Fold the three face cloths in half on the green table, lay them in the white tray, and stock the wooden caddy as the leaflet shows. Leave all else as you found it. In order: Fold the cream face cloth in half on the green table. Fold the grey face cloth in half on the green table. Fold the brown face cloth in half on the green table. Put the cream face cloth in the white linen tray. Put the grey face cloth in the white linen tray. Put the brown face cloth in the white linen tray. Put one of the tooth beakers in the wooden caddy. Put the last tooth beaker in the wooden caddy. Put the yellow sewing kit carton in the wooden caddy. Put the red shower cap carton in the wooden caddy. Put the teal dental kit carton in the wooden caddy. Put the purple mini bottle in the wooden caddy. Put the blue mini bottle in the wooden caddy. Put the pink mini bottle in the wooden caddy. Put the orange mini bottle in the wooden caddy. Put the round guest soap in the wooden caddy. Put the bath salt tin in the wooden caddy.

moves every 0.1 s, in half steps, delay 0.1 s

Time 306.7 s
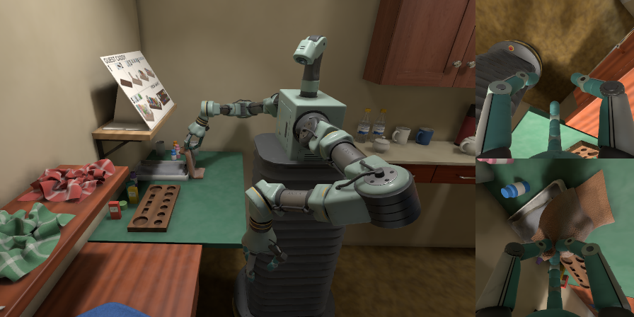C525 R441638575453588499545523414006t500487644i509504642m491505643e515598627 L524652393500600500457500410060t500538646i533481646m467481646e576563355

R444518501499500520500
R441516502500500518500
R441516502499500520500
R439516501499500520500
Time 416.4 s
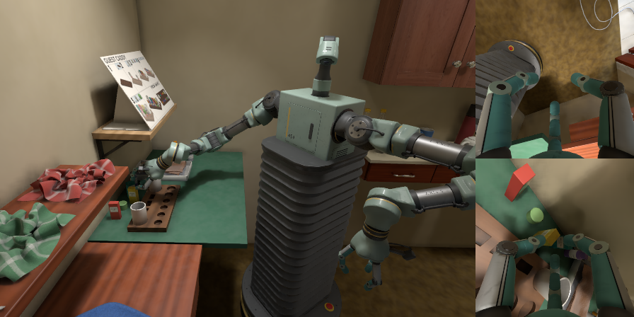C525 R400650502425565506475462589034t500475647i522512647m478513647e476622560 L598652389500600500509500400060t500538646i533481646m467481646e662563383

R478512504502498501500e507512486
R473518504e510518480
R470522507e511518479
R470524505e505512480
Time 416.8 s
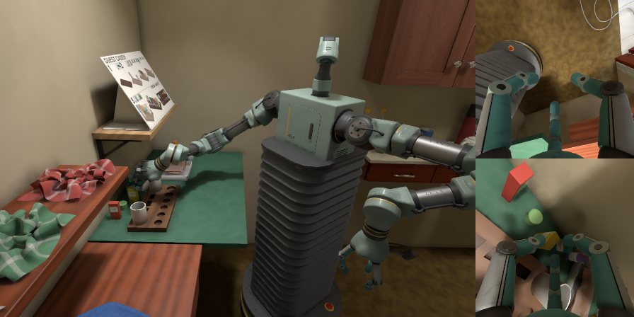C525 R396653502424565506474462589034t500475647i522512647m478513647e477625558 L598652389500600500509500400060t500538646i533481646m467481646e662563383

R475522505
R479516505
hold
hold
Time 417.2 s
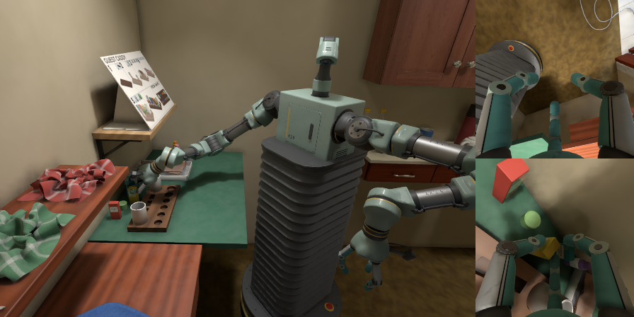C525 R392656502424565506474461589034t500475647i522512647m478513647e477625556 L598652389500600500509500400060t500538646i533481646m467481646e662563383

hold
hold
Rt500505500i495497500m505497500
hold
Rt500505500i495497500
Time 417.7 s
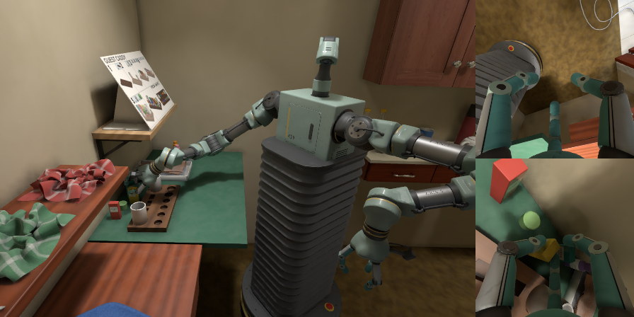C525 R391657502424565506474462589027t500478647i519510647m481511647e477625556 L598652389500600500509500400060t500538646i533481646m467481646e662563383

Rt500505500i495498500m505497500
Rt500501500i498499500m501499500
Rt500503498i495497497m505497497
Rt500504498i495497497m506496496
